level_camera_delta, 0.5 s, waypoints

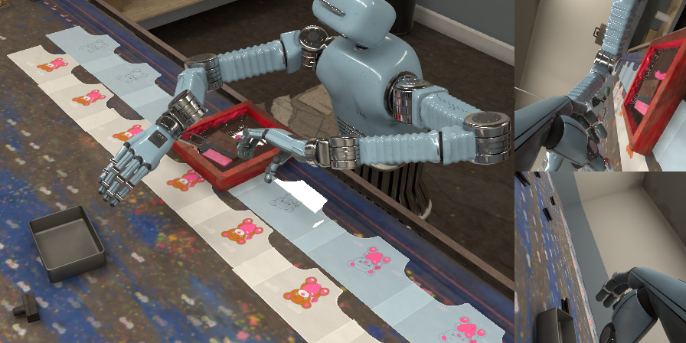R -307 1006 1236, -62 77 -15, -21 -34 -92, 108, tips 16 27 126, 25 151 128, 7 152 127, -11 152 122, -28 154 105. L -5 1013 1330, -54 83 -12, 59 27 -76, 63, tips 16 -49 128, 25 -129 127, 7 -129 127, -12 -130 122, -27 -133 106. Camera 1139, -1 61 79, 100 1 0

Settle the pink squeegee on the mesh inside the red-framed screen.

done
